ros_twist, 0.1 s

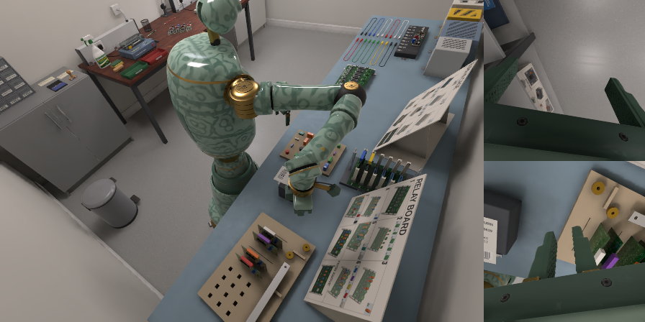R 60 -574 996, 0 0 -100, -48 -88 0, 21. L 398 105 706, 0 0 -100, 0 100 0, 110. Base. Camera -166 -869 1697, 16 62 -77, 89 -42 -15

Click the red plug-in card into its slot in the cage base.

right_twist: {linear: {x: -0.236, y: -0.046, z: -0.021}, angular: {x: -0.01, y: 0.01, z: -0.64}}
right_gripper: {position: 0.021}
left_twist: {linear: {x: 0.000, y: 0.000, z: 0.000}, angular: {x: 0.00, y: 0.00, z: 0.00}}
left_gripper: {position: 0.110}
cmd_vel: {linear: {x: 0.000, y: 0.000}, angular: {z: 0.00}}
